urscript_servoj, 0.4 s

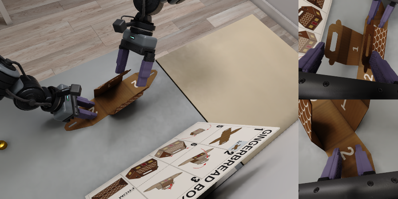R joints 30 54 -61 88 -43 8 -153, 442 -220 20, 16 65 -74, 97 -23 1, 30. L joints 60 22 -91 106 -39 -47 -123, 451 -89 146, 46 -45 -77, -89 -18 -43, 94. Torso joints 586. Base. Camera 775 -294 681, -37 35 -86, 49 86 13
servoj([0.5195, 0.9504, -1.0628, 1.5314, -0.7445, 0.1375, -2.6781]) # right
rq_move(172) # right
servoj([1.0518, 0.3790, -1.5842, 1.8431, -0.6768, -0.8181, -2.1541]) # left
rq_move(0) # left
set_torso([0.586])
set_base([0.000, 0.000, 0.0000])

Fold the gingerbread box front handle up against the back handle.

servoj([0.5174, 0.9488, -1.0654, 1.5295, -0.7433, 0.1320, -2.6796]) # right
servoj([1.0634, 0.3721, -1.5061, 1.7168, -0.7889, -0.5933, -2.1005]) # left
set_base([0.000, 0.000, -0.0001])
